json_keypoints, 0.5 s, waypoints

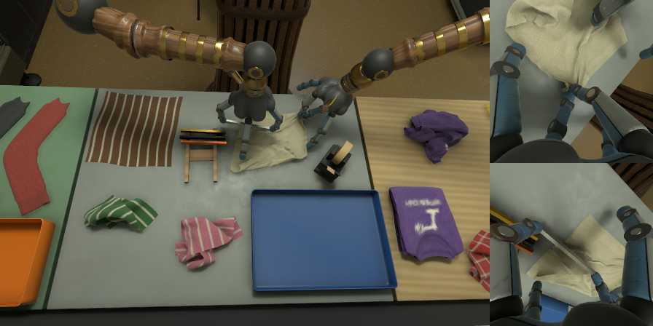R 448 -59 52, 1 0 -100, 17 99 0, 144, tips 0 -84 179, 116 0 177, 0 80 179, -119 0 176. L 391 144 28, 0 -45 -89, 7 -89 45, 0, tips 0 11 182, 116 0 177, -2 -4 181, -115 0 177. Base. Camera 890 -125 800, -37 7 -93, 1 100 7
{"right": {"points": [447.2, -58.8, 172.5, 434.3, -139.7, 52.3, 461.5, 22.3, 52.7], "thumb": [0.0, -83.6, 179.3], "index": [115.9, -0.3, 176.7], "middle": [0.0, 80.3, 178.9], "ring": [-118.6, 0.1, 176.3]}, "left": {"points": [390.8, 197.5, 135.7, 392.0, 134.9, 32.8, 390.6, 152.8, 23.9], "thumb": [0.0, 10.9, 182.2], "index": [116.0, 0.0, 177.1], "middle": [-1.7, -4.1, 181.0], "ring": [-115.1, 0.0, 177.2]}, "base": [0.0, 0.0, 0.000]}

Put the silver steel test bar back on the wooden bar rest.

{"right": {"points": [503.5, -151.8, 172.5, 497.3, -225.9, 52.3, 511.0, -77.0, 52.8], "thumb": [0.0, -68.7, 179.1], "middle": [0.0, 58.4, 177.9], "ring": [-118.2, 0.1, 176.5]}, "left": {"points": [390.7, 197.3, 135.8, 392.0, 134.7, 32.9, 390.5, 152.5, 24.0], "thumb": [0.0, -21.3, 161.0], "index": [115.6, 0.0, 177.3], "middle": [-0.3, 36.3, 152.6], "ring": [-115.5, 0.0, 177.5]}}
